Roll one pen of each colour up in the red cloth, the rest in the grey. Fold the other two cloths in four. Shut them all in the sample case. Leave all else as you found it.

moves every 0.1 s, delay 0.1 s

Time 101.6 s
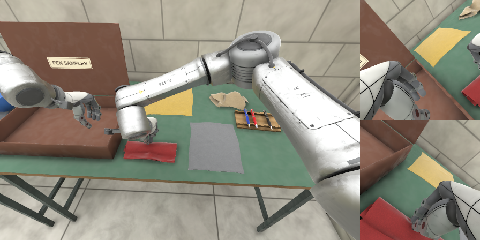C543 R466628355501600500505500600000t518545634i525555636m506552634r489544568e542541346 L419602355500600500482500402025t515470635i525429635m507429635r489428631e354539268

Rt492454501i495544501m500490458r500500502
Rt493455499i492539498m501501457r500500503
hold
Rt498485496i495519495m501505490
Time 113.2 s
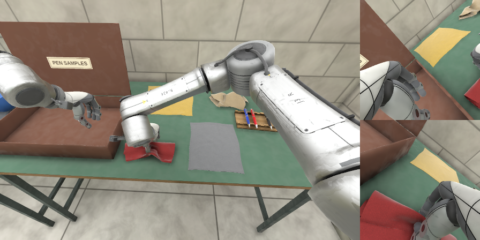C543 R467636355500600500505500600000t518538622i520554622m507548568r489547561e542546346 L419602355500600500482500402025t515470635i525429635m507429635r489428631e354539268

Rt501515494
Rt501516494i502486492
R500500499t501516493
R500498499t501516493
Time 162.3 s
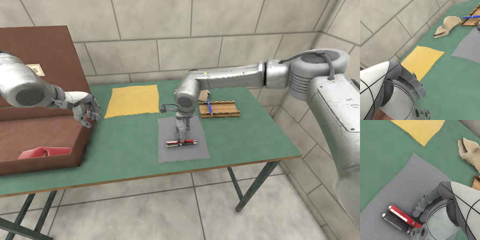C543 R500634365506591458487542590020t515532634i526569636m507569635r489544570e581549345 L419602355500600500482500402025t515470635i525429635m507429635r489428631e354539268

hold
hold
R501501499
hold
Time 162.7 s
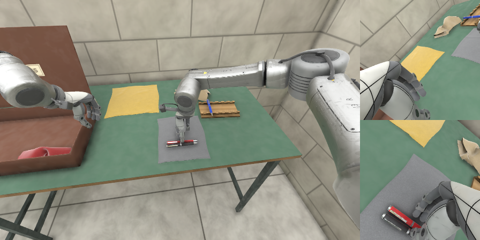C543 R500634365506591458487542590020t515532634i526568636m507569635r489543571e581549345 L419602355500600500482500402025t515470635i525429635m507429635r489428631e354539268

hold
hold
hold
hold
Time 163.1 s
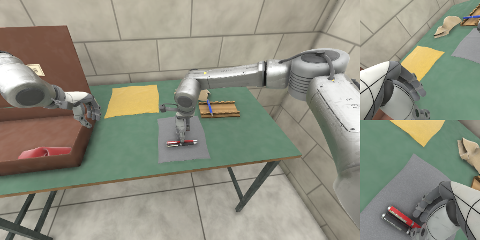C543 R500634365506591458487542590020t515532634i526568636m507569635r489543571e581549345 L419602355500600500482500402025t515470635i525429635m507429635r489428631e354539268

hold
hold
R500494499t500499500i500502500m500501500
R500488499
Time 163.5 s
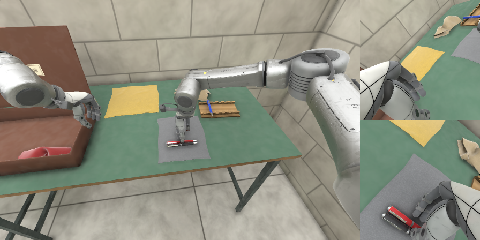C543 R500634365506591458487543590020t515532634i526568636m507569635r489543571e581549345 L419602355500600500482500402025t515470635i525429635m507429635r489428631e354539268

R501485499
R503486500
R508484504500501500500
R515481509500504500500
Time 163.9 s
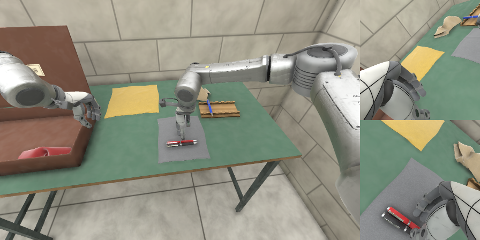C543 R501627365506591458487542590023t515531634i526570636m507570635r489543571e582546344 L419602355500600500482500402025t515470635i525429635m507429635r489428631e354539268

R522478514501507499500
R525477518501510499500
R520484519503514498500
R515493518504516496500
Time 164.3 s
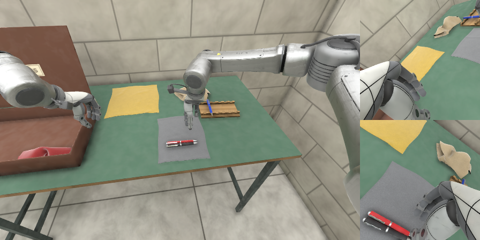C543 R509618372502591459498541591023t515531634i526570636m507570635r489543571e588541342 L419601355500600500482500402025t515470635i525429635m507429635r489428631e354539268

R512498516505517496500
R511499516505517496500
R511499517505517496500
R511499517505517495500
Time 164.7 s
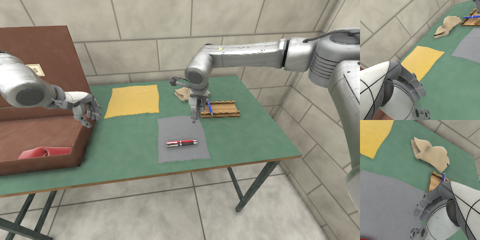C543 R513617380497594465523534591023t515531634i526570636m507570635r489543571e588538342 L419602355500600500482500402025t515470635i525429635m507429635r489428631e354539268

R511500517505517495500
R510500516505517496500
R511499516505518496500
R511499517505518496500
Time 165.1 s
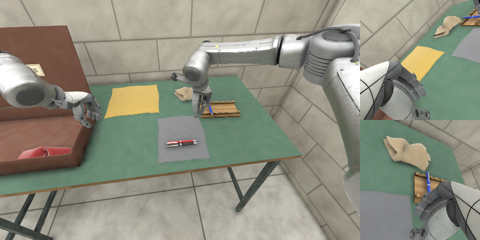C543 R518617388495596473548526584023t515531634i526570636m507570635r489543571e584536343 L419602355500600500482500402025t515470635i525429635m507429635r489428631e354539268

R510499517505517496500
R510499516505517495500
R511499516505517495500
R510500516506517496500
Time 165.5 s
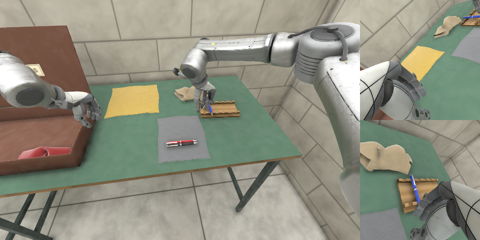C543 R522616396495598481569517570023t515531634i526570636m507570635r489543571e579536344 L419602355500600500482500402025t515470635i525429635m507429635r489428631e354539268

R510500517506517496500
R510499517505517496500
R510499517505517496500
R510499516505517495500
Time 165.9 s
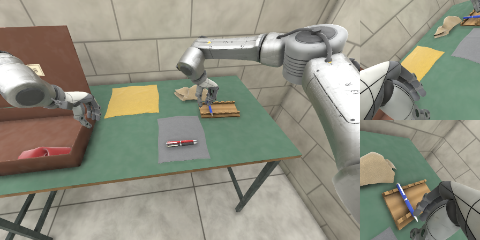C543 R526616404496599490585509551023t515531634i526570636m507570635r489543571e573538345 L419602355500600500482500402025t515470635i525429635m507429635r489428631e354539268

R510500516505517495500
R510500517505517496500
R511504516505517496500
R512509515505517496500
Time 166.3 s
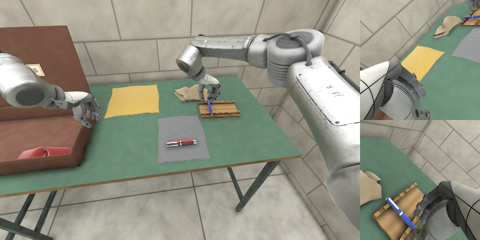C543 R530616412501600497596500528023t515531634i526570636m507570635r489543571e564540347 L419602355500600500482500402025t515470635i525429635m507429635r489428631e354539268

R512519512503513497500
R512526510502509499500
R511524507501506500500
R508518503501504500500
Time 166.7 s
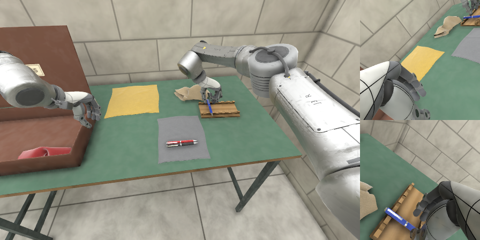C543 R535624418503600500599497511023t515531634i526570636m507570635r489543571e556548347 L419602355500600500482500402025t515470635i525429635m507429635r489428631e354539268

R504510500
hold
hold
R500500500500500500500
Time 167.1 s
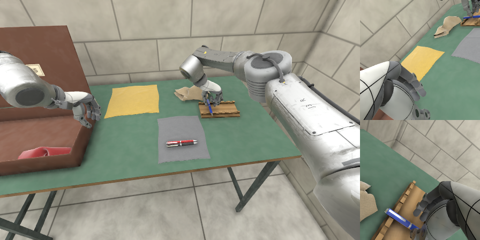C543 R536627418503600501600497508023t515531634i526570636m507570635r489543571e555552347 L419602355500600500482500402025t515470635i525429635m507429635r489428631e354539268

hold
R500500499
R501501498
R501505498
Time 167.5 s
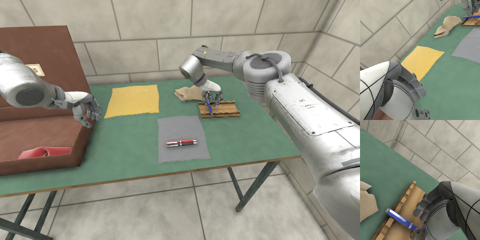C543 R536627418503600500600496508023t515531634i526570636m507570635r489543571e554552347 L419602355500600500482500402025t515470635i525429635m507429635r489428631e354539268

R501510498
R500511498
R500510499
R501507499
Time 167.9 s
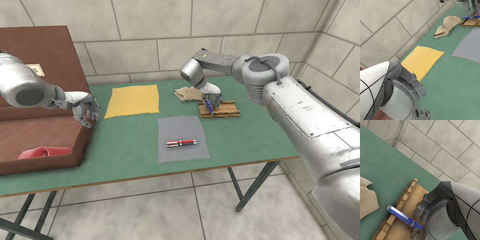C543 R536631418503600500600497508023t515531634i526570636m507570635r489543571e554554347 L419602355500600500482500402025t515470635i525429635m507429635r489428631e354539268

R501505499
hold
hold
hold
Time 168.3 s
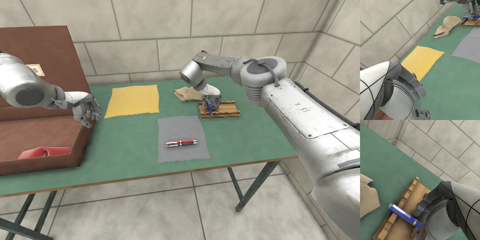C543 R536633418504600500600496508023t515531634i526570636m507570635r489543571e554556347 L419602355500600500482500402025t515470635i525429635m507429635r489428631e354539268

Rt501504500i500494500m500496500
Rt501506500i500493500m500495500
Ri500493499m500495500
Rt501505500i500492499m500494500
Rt501505500m500494500
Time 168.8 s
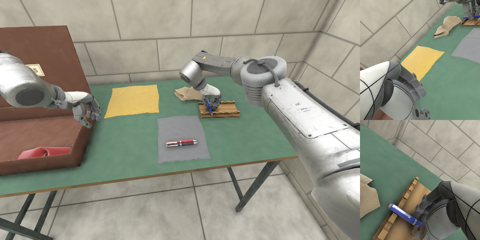C543 R536632418503600500600497508011t516536635i526563636m507565636r489543571e554556347 L419602355500600500482500402025t515470635i525429635m507429635r489428631e354539268

Rt500500499i499499500m500494500
Rt500504499i499498499m500499499
Rt501509497i498496498m499498498r500500499
Rt502514496i499494498m499496497r500500497
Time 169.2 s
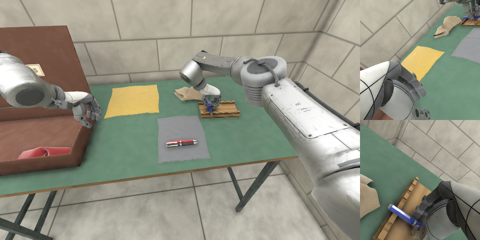C543 R536632418503600500600497508009t516536635i526561636m507562636r489543571e554555347 L419602355500600500482500402025t515470635i525429635m507429635r489428631e354539268

Rt501513496i499493498
Rt501512497r500500497
Rt501512497r500500497
Rt501512497r500500497
